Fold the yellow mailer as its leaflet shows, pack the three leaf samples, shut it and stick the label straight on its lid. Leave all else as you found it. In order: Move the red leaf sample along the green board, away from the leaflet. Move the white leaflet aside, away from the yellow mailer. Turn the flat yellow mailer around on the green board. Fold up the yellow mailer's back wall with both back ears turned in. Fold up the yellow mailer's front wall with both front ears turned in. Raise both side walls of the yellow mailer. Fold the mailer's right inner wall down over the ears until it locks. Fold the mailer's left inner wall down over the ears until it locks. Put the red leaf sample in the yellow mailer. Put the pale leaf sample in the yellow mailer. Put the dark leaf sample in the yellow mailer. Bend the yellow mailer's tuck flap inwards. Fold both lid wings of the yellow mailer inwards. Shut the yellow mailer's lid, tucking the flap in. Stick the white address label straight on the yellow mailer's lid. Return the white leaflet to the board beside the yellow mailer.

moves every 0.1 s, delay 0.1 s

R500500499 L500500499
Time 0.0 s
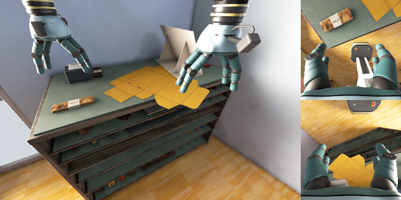C536 R536537322500600500400500492112t519434631i519566631m481566631r481434631e588503270 L433534344500600500600500508112t519566631i519434631m481434631r481566631e421507273 E496536

R500498499 L500498499
R500494499e499495501 L500494499e501496501
R500489499e499489501 L500489498e500489501
R500482499e500482501 L500482498e500482501
R500477498e500477501 L500476498e501478501
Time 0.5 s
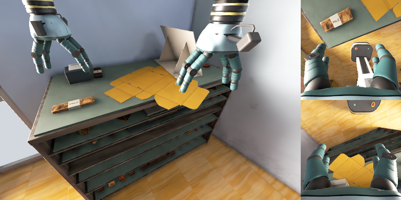C536 R536537322500600500400500492112t519434631i519566631m481566631r481434631e588503270 L433534344500600500600500508112t519566631i519434631m481434631r481566631e421507273 E496536

R500471499e499474501 L500471499e503476503
R500467499e498472501 L500467499e505475504
R500467499e497472501 L500468499e504474503
R500470499e498473501 L500470499e503474502
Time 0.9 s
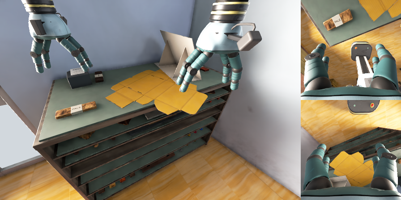C536 R536536322500600500400500492112t519434631i519566631m481566631r481434631e588503270 L433533344500600500600500508112t519566631i519434631m481434631r481566631e422508274 E496536

R500472499e499473501 L500472499e502474502
R500472499e499473501 L500472499e501474502
R500472499e499473501 L500472498e501474502
R500473499e499474501 L500473498e500474501
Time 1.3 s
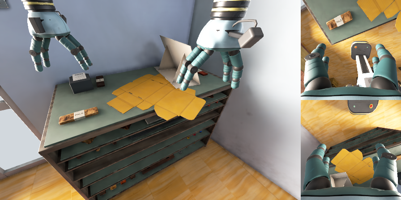C536 R536535322500600500400500492112t519434631i519566631m481566631r481434631e588503270 L433532344500600500600500508112t519566631i519434631m481434631r481566631e423508274 E496536

R500475498e500474501 L500475498e500474501
R500474498e500474501 L500474499e501474501
R500473499e499473501 L500473499e501474502
R500472499e499473501 L500472499e501474502
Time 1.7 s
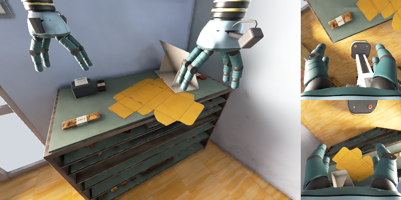C536 R536536322500600500400500492112t519434631i519566631m481566631r481434631e588503270 L433533344500600500600500508112t519566631i519434631m481434631r481566631e422508274 E496536

R500472499e499473501 L500472498e501474502
R500473499e499474501 L500473498e501474501
R500474499e499474501 L500474498e501475501
R500474499e499474501 L500474499e501475502
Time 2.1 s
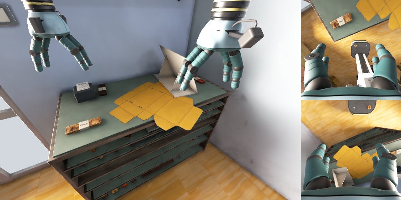C536 R536535322500600500400500492112t519434631i519566631m481566631r481434631e588503270 L433532344500600500600500508112t519566631i519434631m481434631r481566631e422508274 E496536

R500473499e499474501 L500473499e501475502
R500473498e500474501 L500473499e501475502
R500474498e500474501 L500474498e500474501
R500476498e501474501 L500476498e499474500
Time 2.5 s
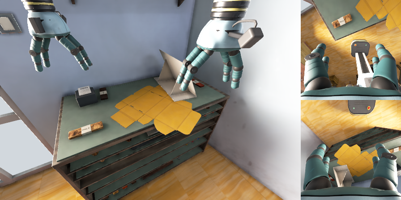C536 R536535322500600500400500492112t519434631i519566631m481566631r481434631e588503270 L433532344500600500600500508112t519566631i519434631m481434631r481566631e422508274 E496536

R500480499e501475501 L500480498e496474499
R500486499e501482502 L500486499e497482500
hold
hold
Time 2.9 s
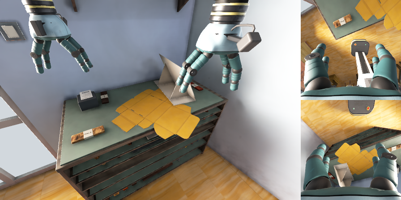C536 R536537322500600500400500492112t519434631i519566631m481566631r481434631e588503270 L433534344500600500600500508112t519566631i519434631m481434631r481566631e421508273 E496536

hold
hold
hold
R517509498504494503500e524516500 L502523493500509500500e480504494
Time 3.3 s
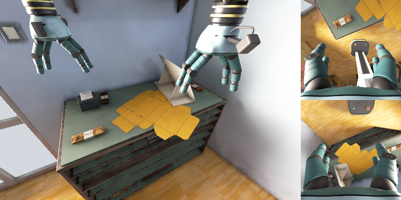C536 R536537322500600500400500492112t519434631i519566631m481566631r481434631e589504270 L433534344500600500600500508112t519566631i519434631m481434631r481566631e421508273 E496536

R535519498507489506500e546530494 L505548489500518500500e464508489
R548527497509485508500e560545489 L507566486500525500500e454516489
R553529497510483508500e559552485 L509570484501528500500e457521492
R554530497511483507500 L509571484501528499500e461526496
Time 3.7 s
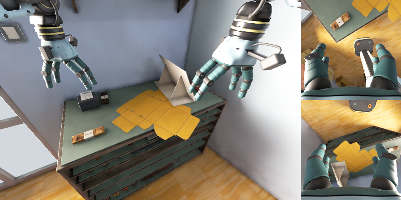C536 R547544322492599507402494480112t519434631i519566631m481566631r481434631e601512268 L434550341499600499599501488112t519566631i519434631m481434631r481566631e412510270 E496536

R553530498512483507500 L508572484500528499500e466531500
R552530497512484506500e541563474 L507573484500528499500
R551530497513484506500 L506573484500528499500
R552530497513484505500 L507573484500528499500
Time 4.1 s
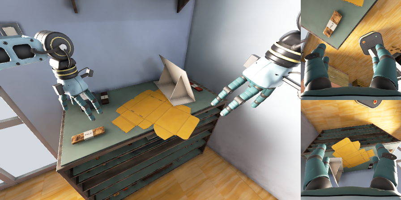C536 R564554322481596518409490460112t519434631i519566631m481566631r481434631e618532261 L437575336499600500590501456112t519566631i519434631m481434631r481566631e400519270 E496536

R553530497514484504500 L507573484500528500500
R553530497514484504500 L507573484500528500500e487533508
R552531498514485503500 L506573484500528500500
R552531498514485503500 L506573485500527499500
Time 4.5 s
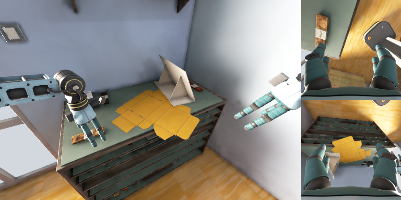C536 R582564322470591529419492442112t519434631i519566631m481566631r481434631e626554249 L439600331499600500571501430112t519566631i519434631m481434631r481566631e394528272 E496536

R550529498514486502500 L505568485500526499500
R536520498510490501500 L504548489500519499500
R519510498506495500500 L502525493
hold
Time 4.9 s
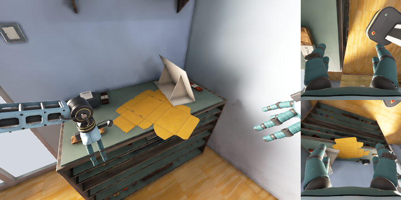C536 R597573322463585537429499430112t519434631i519566631m481566631r481434631e625569239 L441621327500600500549500413112t519566631i519434631m481434631r481566631e392538275 E496536

hold
hold
hold
hold
hold
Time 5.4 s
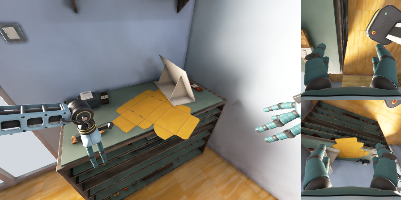C536 R598574322463585538429500430112t519434631i519566631m481566631r481434631e625570238 L441622327500600500548500412112t519566631i519434631m481434631r481566631e392539275 E496536

R499498498 L499499499
hold
hold
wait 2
B503497502
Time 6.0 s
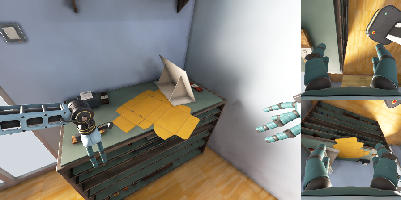C536 R598573322463585538429500430112t519434631i519566631m481566631r481434631e625570238 L441622327500600500548500412112t519566631i519434631m481434631r481566631e392539275 E496536

B508491506
R500500500 B514484510
B519478513
B525473517
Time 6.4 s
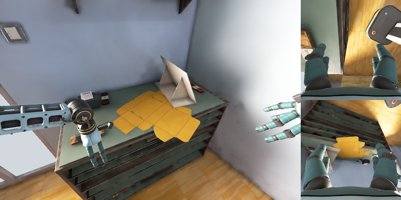C536 R598573322463585538429501430112t519434631i519566631m481566631r481434631e625570237 L441622328500600500548500412112t519566631i519434631m481434631r481566631e392539275 E496536

B530468520
B534463523
B538459526
L500499499 B541456528
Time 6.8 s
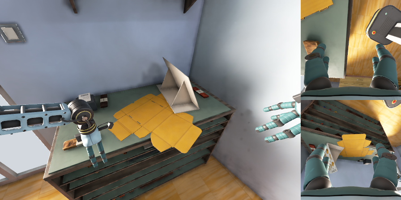C536 R598573322463585538429500430112t519434631i519566631m481566631r481434631e624570235 L441622327500600500548500412112t519566631i519434631m481434631r481566631e391539275 E496536

B544453530
B546451531
B548450532
B548450532
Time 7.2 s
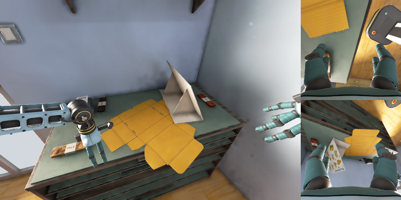C536 R598573322463585538429500430112t519434631i519566631m481566631r481434631e623570234 L441622327500600500548500412112t519566631i519434631m481434631r481566631e390539274 E496536

B547450533
B546451532
B545452530
B542454528
